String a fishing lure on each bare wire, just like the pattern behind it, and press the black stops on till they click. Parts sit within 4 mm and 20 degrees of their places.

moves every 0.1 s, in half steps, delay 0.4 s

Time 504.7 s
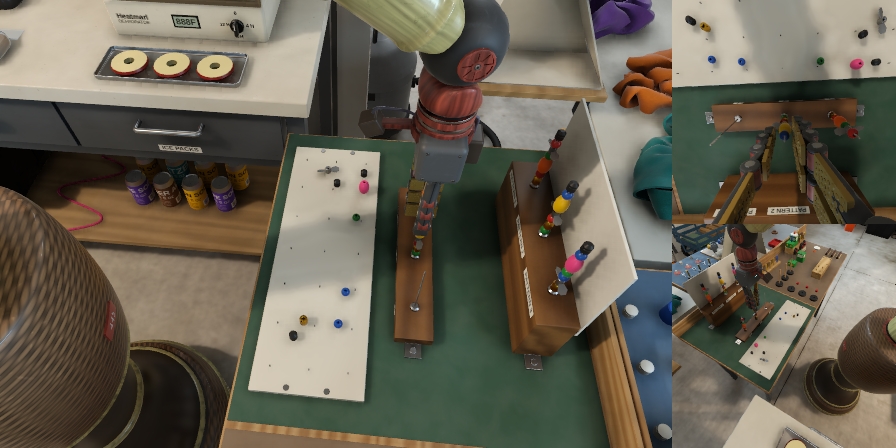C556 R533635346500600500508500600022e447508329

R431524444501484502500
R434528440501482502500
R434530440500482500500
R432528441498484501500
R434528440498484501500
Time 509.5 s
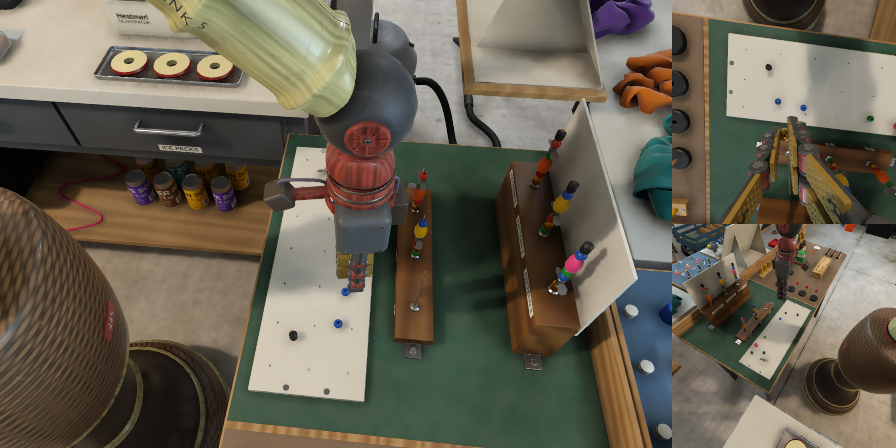C556 R513631320500600500493500600009e432495317

R521498503500508500500
R507498500
R502496499501500497500
hold
hold
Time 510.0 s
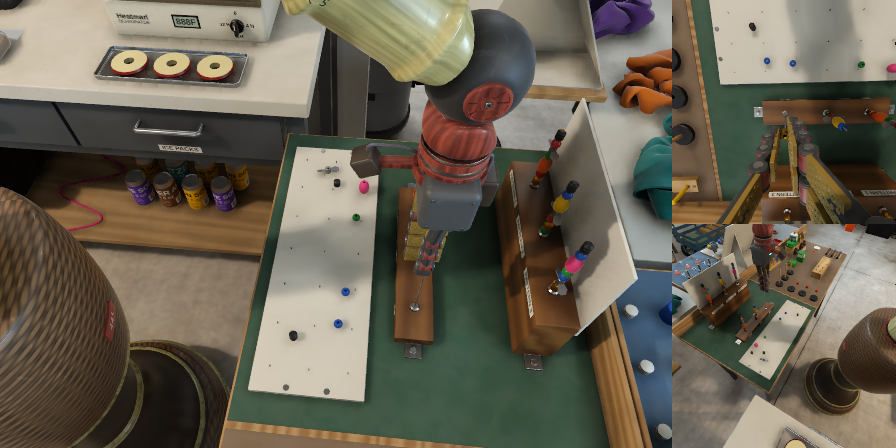C556 R532626323500600500507500600009e442502318

R497506499
R497514499
R497516499
R497516499
R497520499
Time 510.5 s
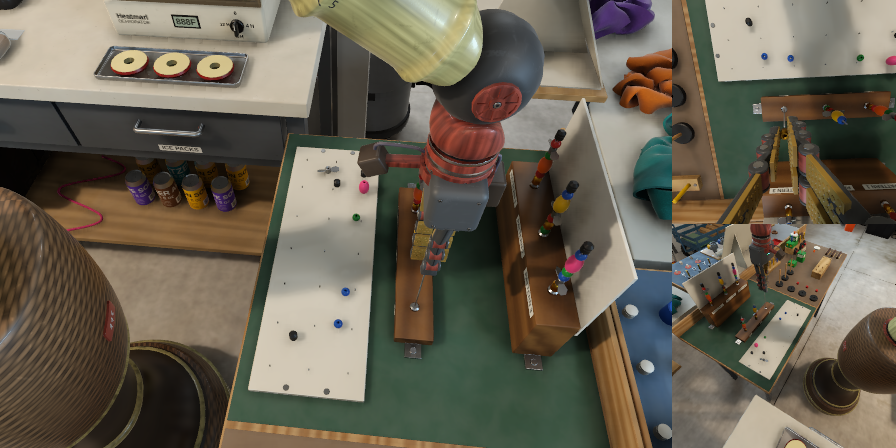C556 R533626323500600500508500600009e443502318

R497528499
R497540499
R497550499
R497554499
R497556499
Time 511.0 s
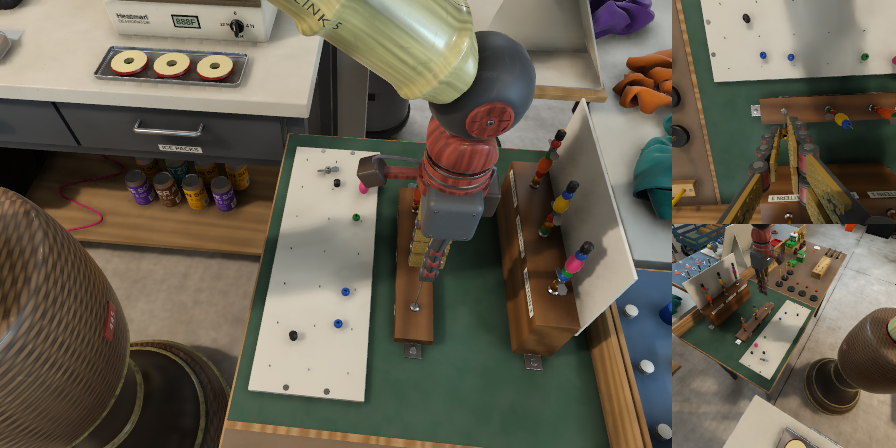C556 R533631323500600500508500600009e445504318

R497556499
R497554499500500500500
R499540498
R497526499
R497510499
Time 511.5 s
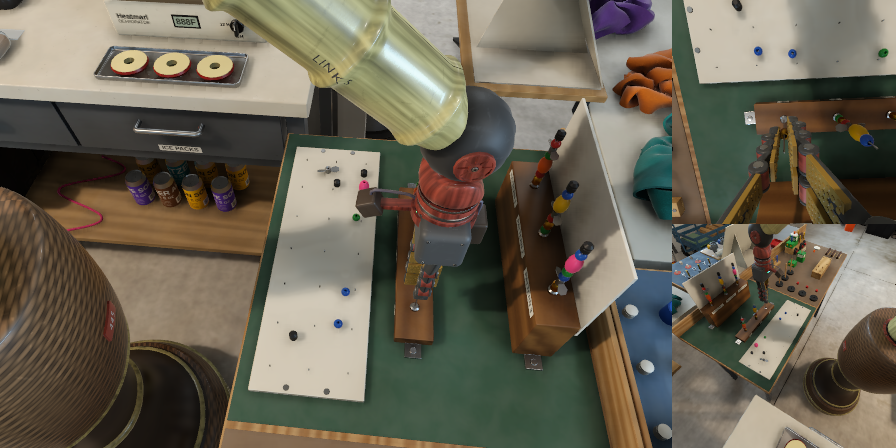C556 R533645323500600500508500600009e450511319

hold
hold
R499496498500500500513
hold
hold
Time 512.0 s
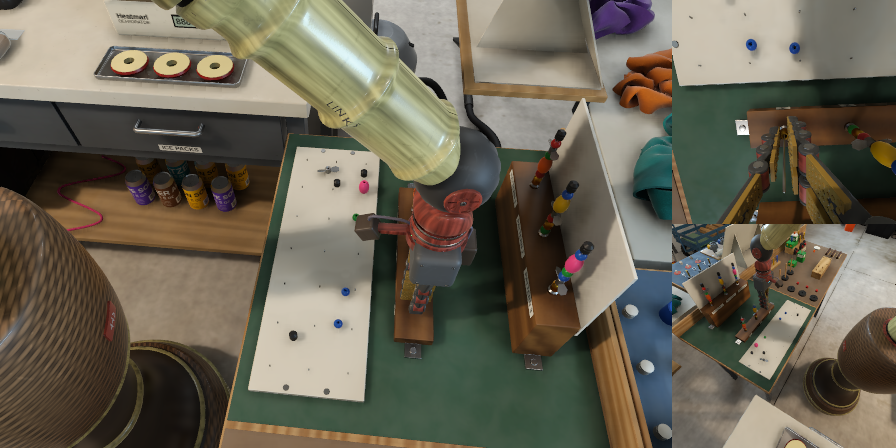C556 R533655323500600500508500600009e454516319

hold
hold
hold
hold
hold
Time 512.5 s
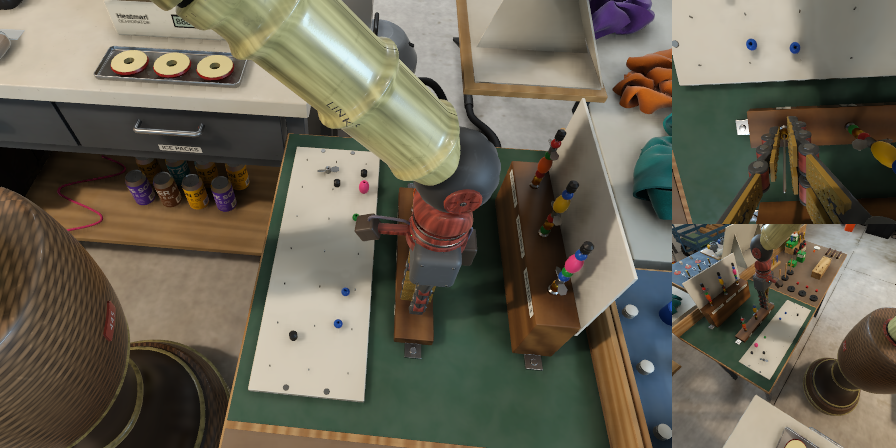C556 R533655323500600500508500600009e454516319

R496494500
R488488500
R479480501
R463472502
R449470509
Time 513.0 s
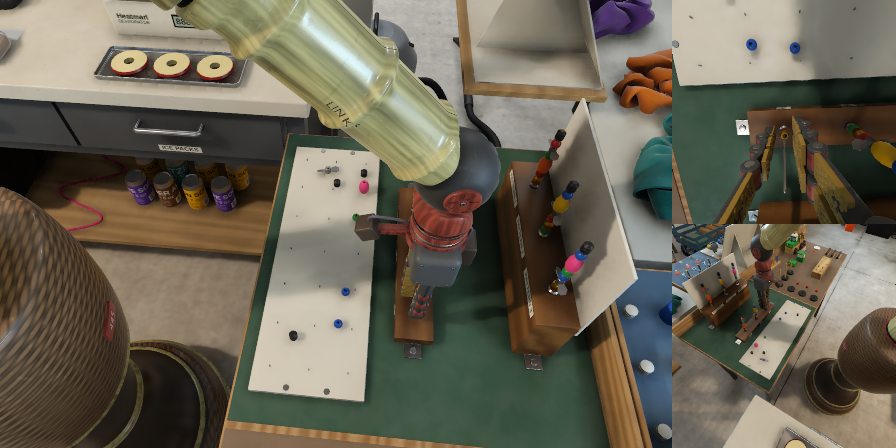C556 R533655323500600500508500600022e454516319

R448474533500492500500
R454484562500484500500
R460494582500480500500
R462496590500478500500
R462496593501478502500
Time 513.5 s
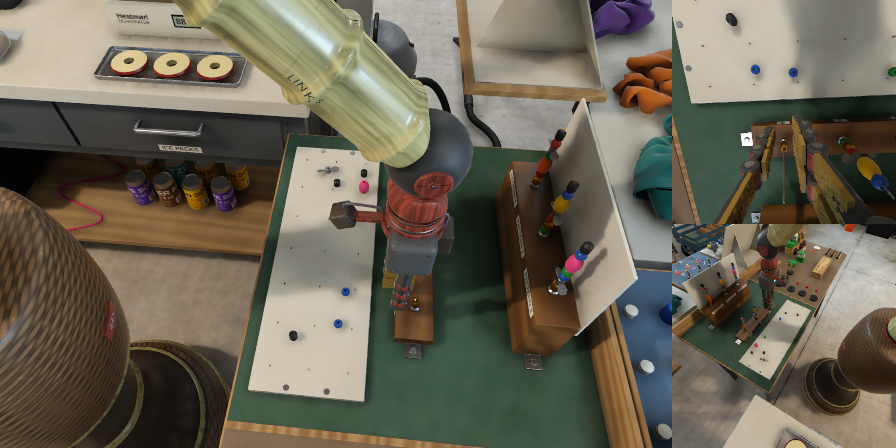C556 R525650325500600500508500600022e448510319

R464494592501480502500
R465496591501480502500
R465498591501480502500
R466498592503478501500
R466498592502478499500
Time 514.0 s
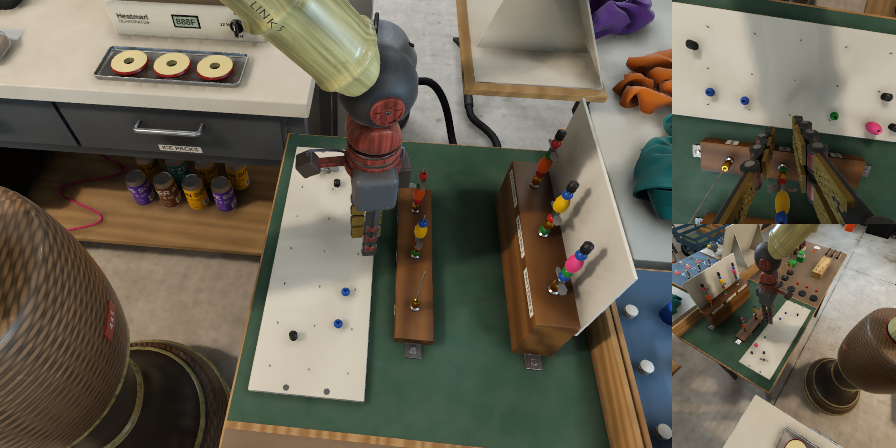C556 R515649348500600500489500599022e441505329

R465498591502480499500
R466500588501480502500
R473500577501480502500
R479500561503480501500
R485498543503482501500
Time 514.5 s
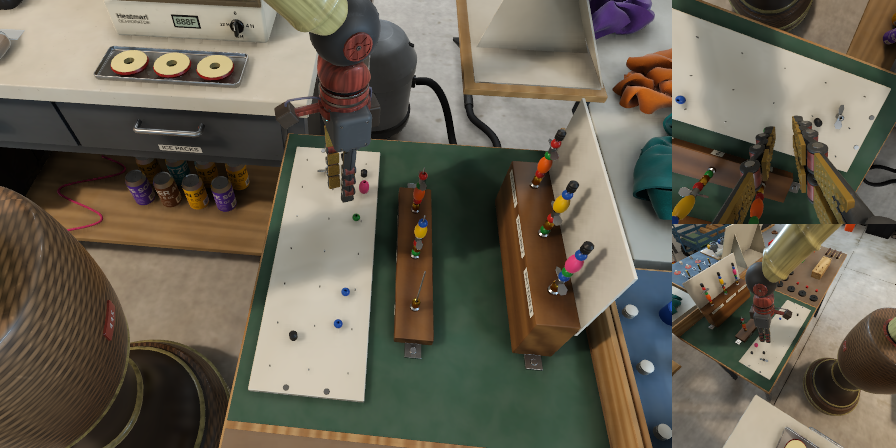C556 R506649373501600499470501595022e437505342

R487500525502488499500
R493498511502494499500
hold
R499496498
hold
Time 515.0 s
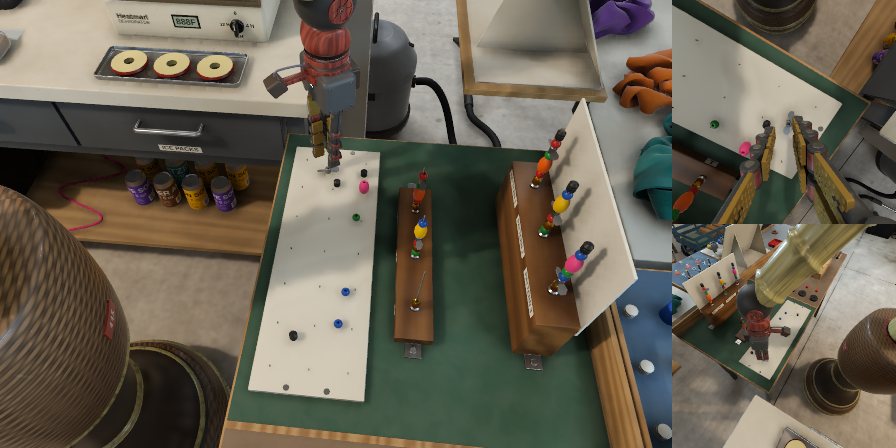C556 R500650390500600499454500589022e435507351

R498500497
R498512497
R498526497
R498530497
R501526497
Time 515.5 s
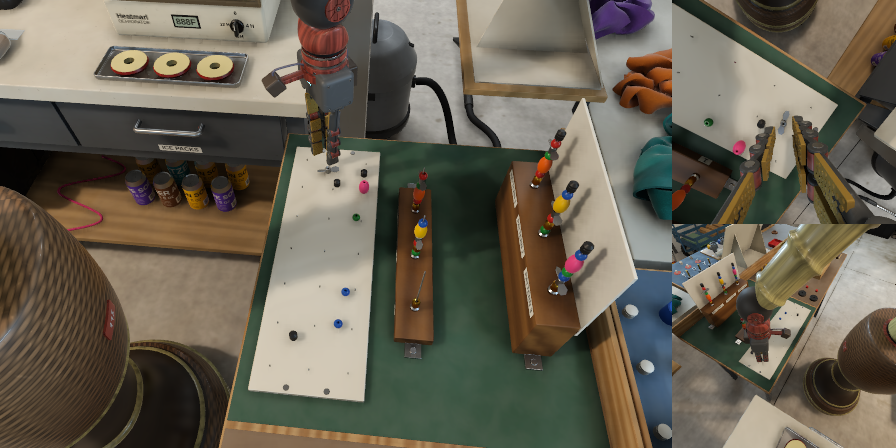C556 R499650391500600500452500588022e434507352

R499520498
R498512497
R498504497
hold
R499498498
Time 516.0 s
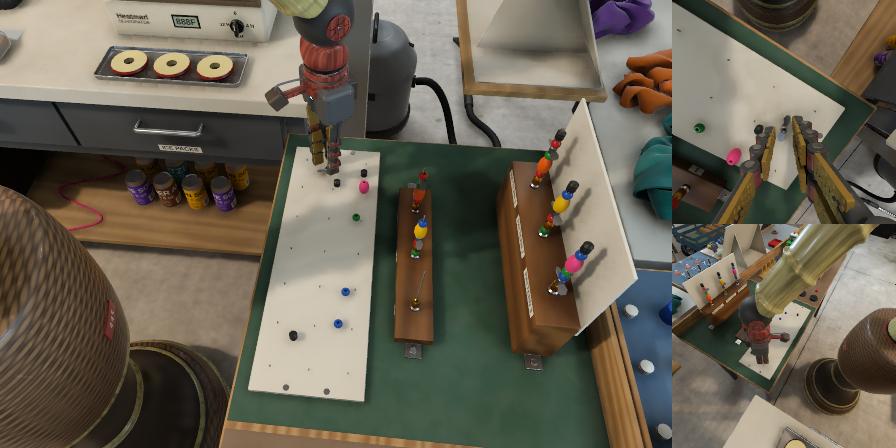C556 R500657391500600500452500588022e437511354

R499496498500498500478
hold
R499496498500500500500
hold
hold
hold
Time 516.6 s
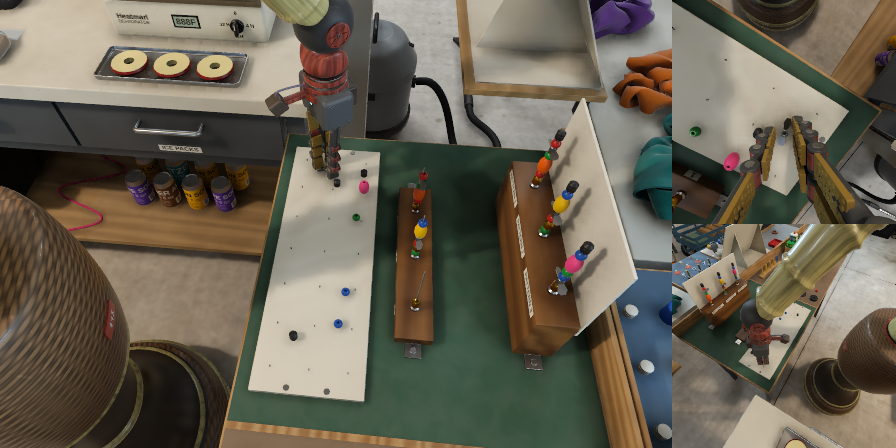C556 R499659391500600500452500588022e438512354

hold
hold
hold
hold
R499494498
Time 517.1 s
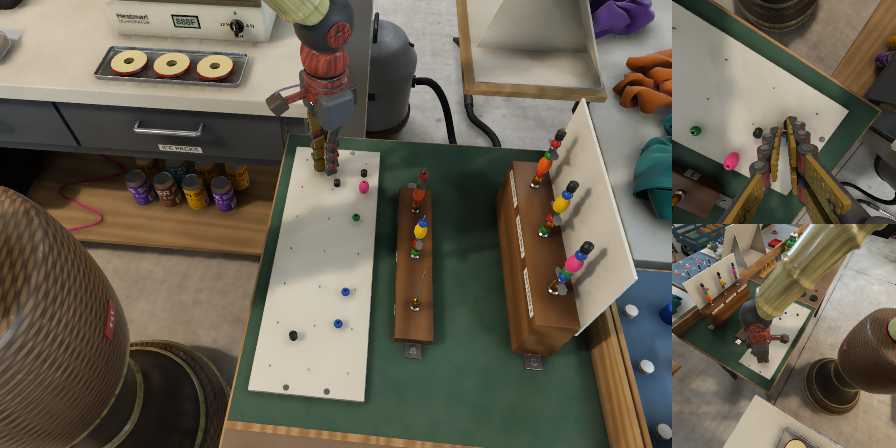C556 R500659391500600500452500588007e438512354

R499482498
R498466497500498500500
R502446489500484500500
R507434477500470500500
R518430458500464500500
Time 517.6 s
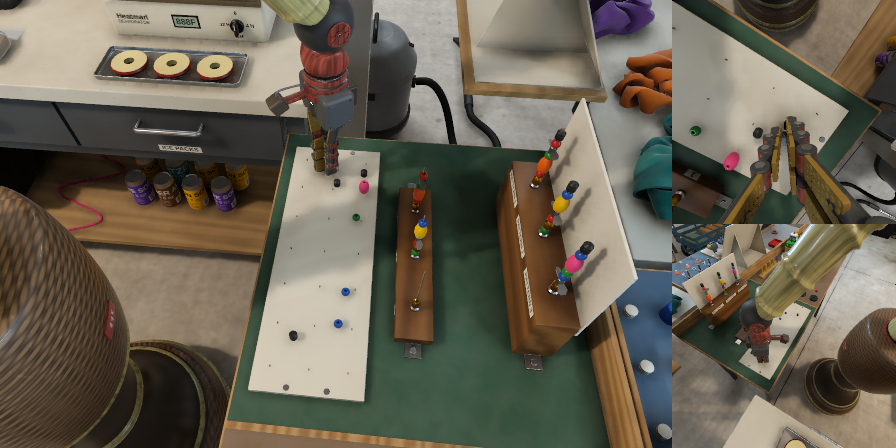C556 R500659391500600500452500588006e438512354

R526436443500462500500
R534442434500462500500
R535450428498462501500
R536456423498462501500
R536462423498462501500
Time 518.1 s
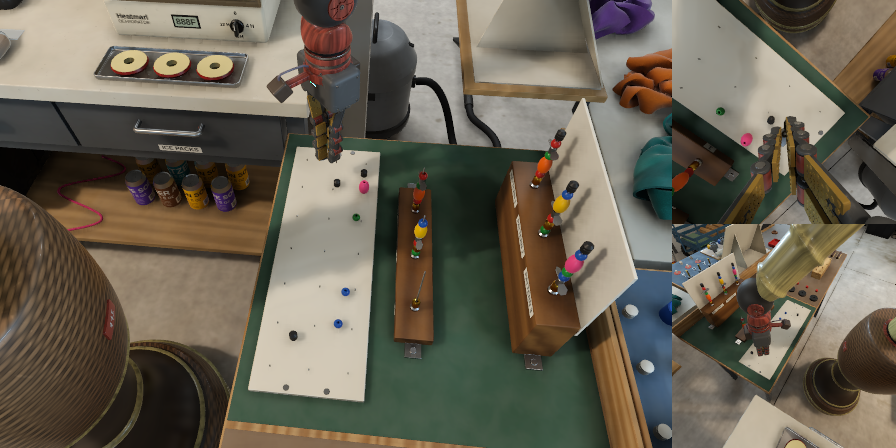C556 R502645387500600500437500578005e433505349

R537466420499462498500
R538470419499462498500
R538472419499462498500
R540476418497462499500
R539480416497462499500
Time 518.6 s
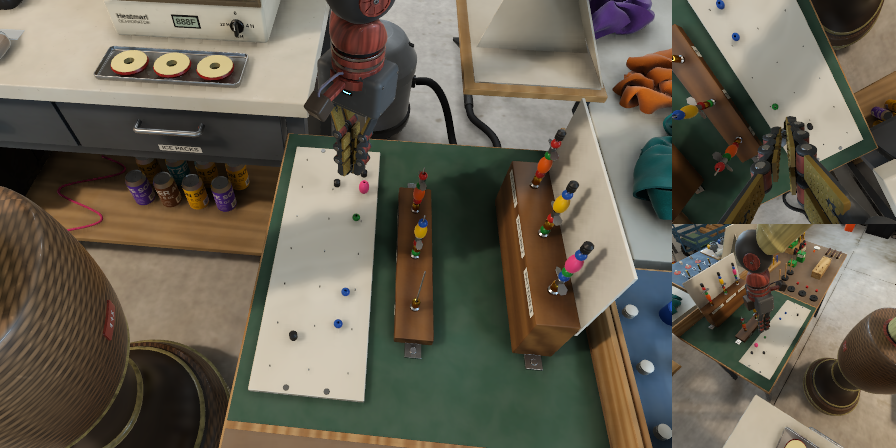C556 R511633368499600501414499551005e433499338

R539484416500462500500
R537486417500462500500
R538488419499462498500
R532494427497462499500
R525498442499464498500
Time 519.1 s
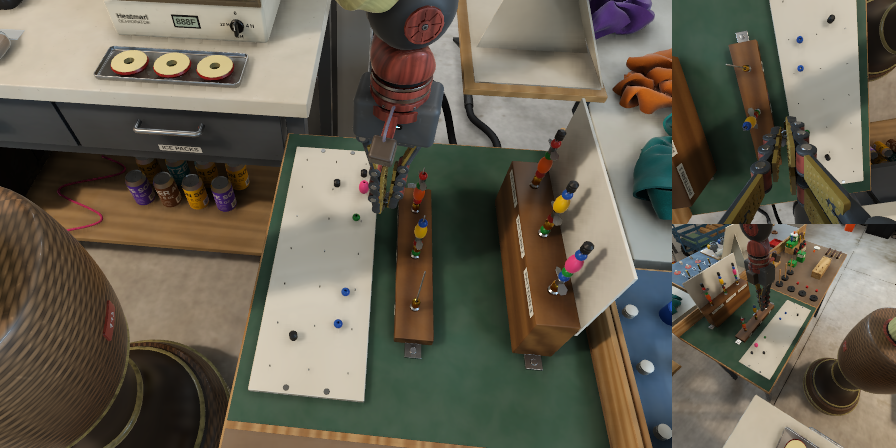C556 R522627346500600500402500518005e436499328

R518498460499468498500
R512498474499476498500
R506498487499486498500
R500498496500496500500
hold
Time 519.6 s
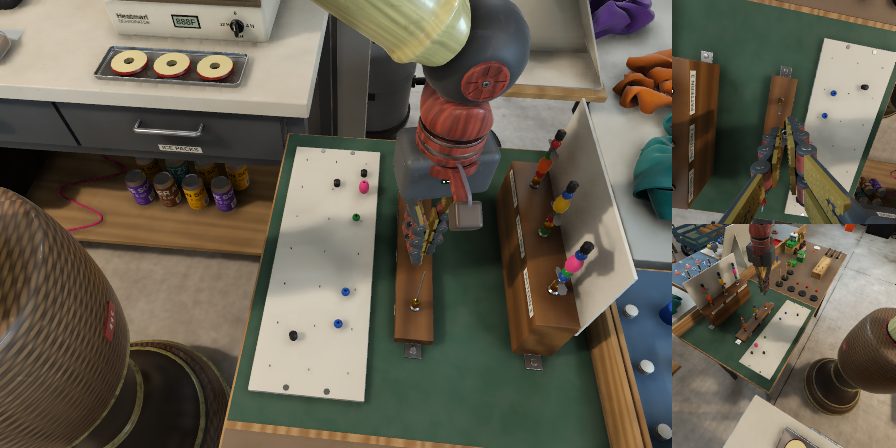C556 R532625327500600501401500483005e442502320

hold
R498502501500514500500
R498510501500526500500
R497516499500520500500
R497518499
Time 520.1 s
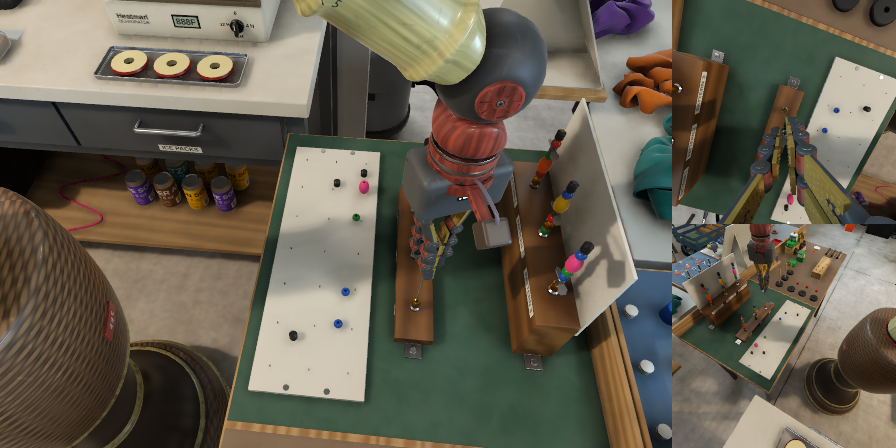C556 R534626323500600500404500472005e443502318

R497522499
R497530499
R497544499
R498556501
R497564499
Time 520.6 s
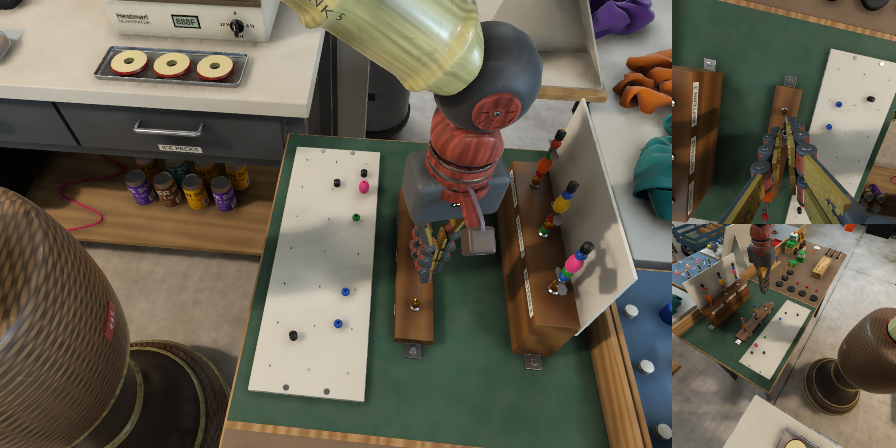C556 R534629323500600500401500484005e444504318

R497562499
R497548499
R497530499
R498510501
R497500499
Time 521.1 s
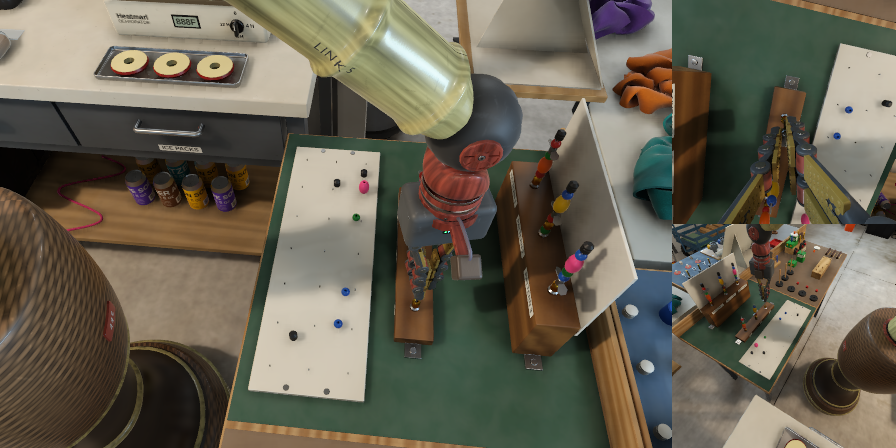C556 R534642323499600500401499484005e450510319

hold
hold
R497498499500500500520
hold
hold
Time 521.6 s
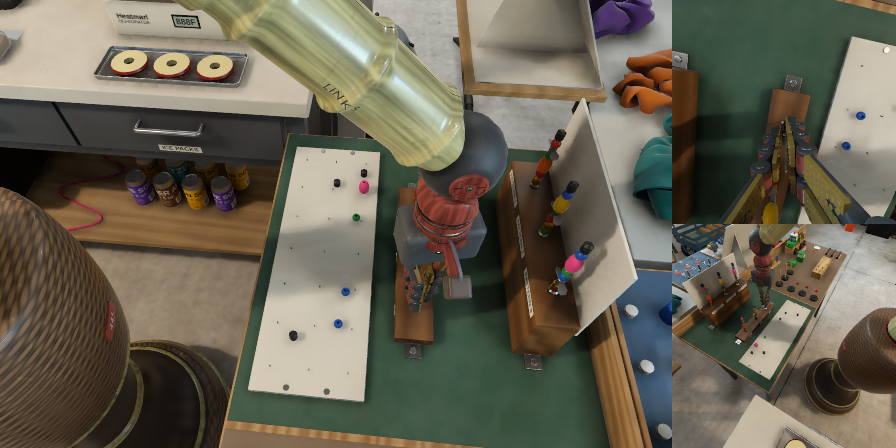C556 R534650323500600500401500484005e452514319

hold
hold
hold
hold
hold
R499492503
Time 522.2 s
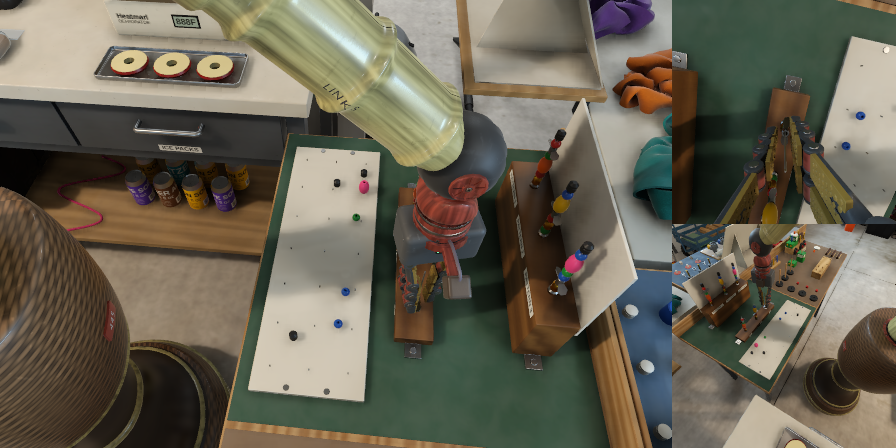C556 R534651324500600500401500484020e452514319

R498484508
R493478523
R489478542
R484482546500508500496
R473488529500522500500
R463496509500532500500
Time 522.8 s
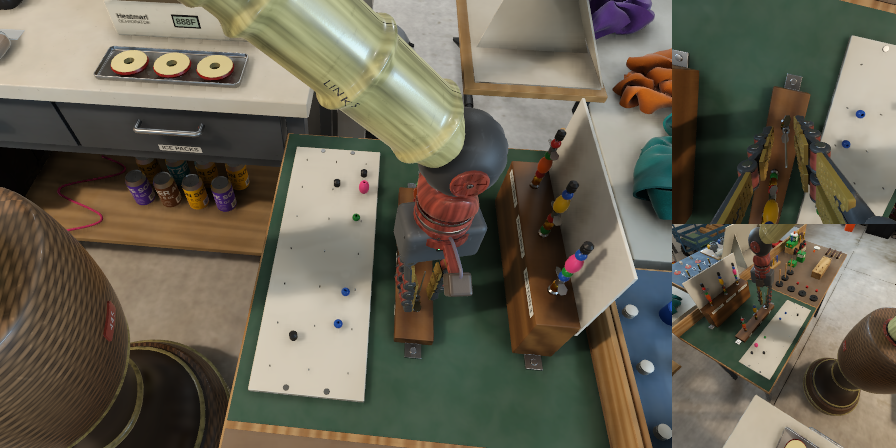C556 R534649324500600500401500484026e452513319

R460498500502536499500
R459498495502536499500
R458500494501534502500
R458502494501534502500
R460504492500534500500
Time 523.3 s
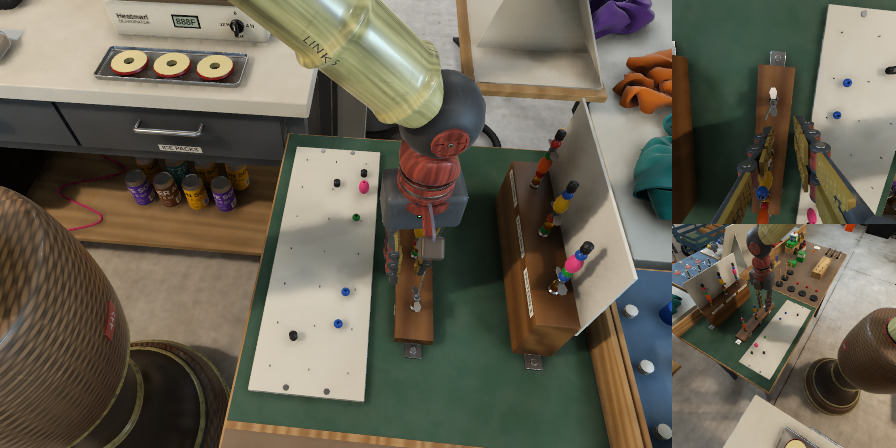C556 R528646333500600500400500498025e448509323

R459504491500534500500
R459504491500534500500
R462504493501534502500
R468504494501534502500
R476504496500532500500
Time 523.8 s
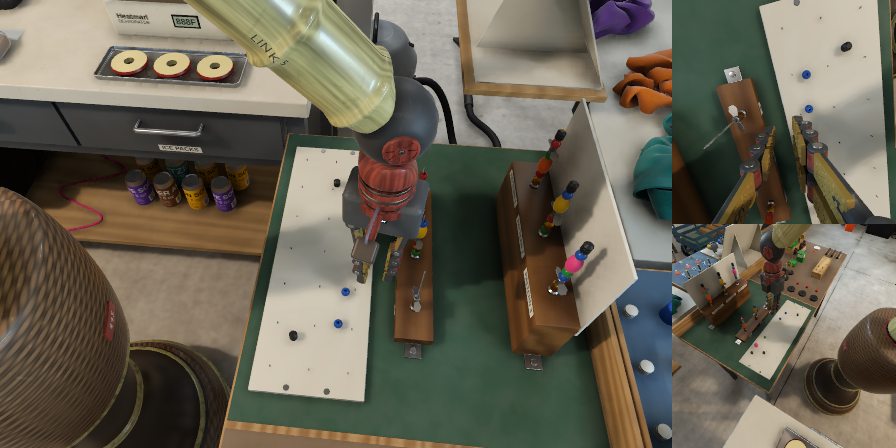C556 R518648331500600500405500530022e442505323

R483504496500526500500
R489500498500518500500
hold
hold
hold
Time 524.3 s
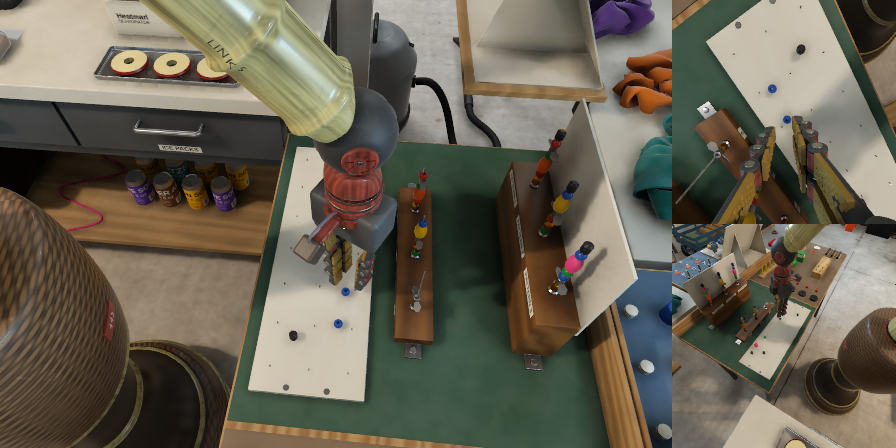C556 R509649330500600500418500558022e438503322

R499512498
R499528498
R499536498
R499530498
R499522498
